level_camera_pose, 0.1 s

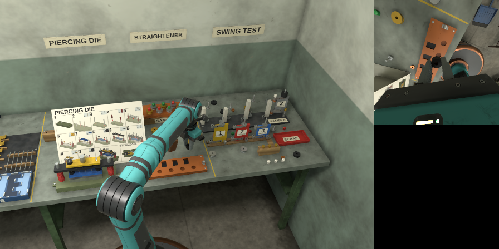R 45 1146 1135, 1 100 0, 71 -1 -70, 23. Base. Camera 1300, 2 67 75, 100 -3 0
R511787534501600500571499430023 B500500500

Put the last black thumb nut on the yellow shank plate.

R494782530500600500582500442000
